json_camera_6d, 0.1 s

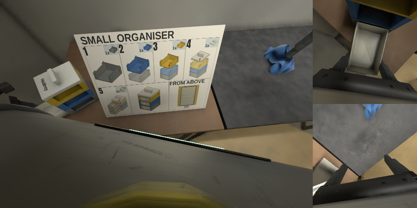R 461 -131 349, 2 36 93, 91 37 -17, 110. L -457 46 474, 26 21 94, 60 73 -33, 77. Base. Head 11 66. Camera 1333, 0 -41 -91
{"right": {"position": [0.461, -0.131, 0.349], "rotation": [0.410, -0.853, 0.324, 0.912, 0.375, -0.167], "gripper": 0.110}, "left": {"position": [-0.457, 0.046, 0.474], "rotation": [0.759, -0.648, -0.062, 0.597, 0.731, -0.330], "gripper": 0.077}, "base": [0.000, 0.000, 0.000], "head": [0.199, 1.151]}

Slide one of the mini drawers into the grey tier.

{"right": {"position": [0.461, -0.131, 0.349], "rotation": [0.410, -0.853, 0.324, 0.912, 0.375, -0.167], "gripper": 0.110}, "left": {"position": [-0.452, 0.043, 0.475], "rotation": [0.758, -0.649, -0.062, 0.598, 0.730, -0.330], "gripper": 0.067}, "base": [0.000, 0.000, 0.000], "head": [0.199, 1.151]}
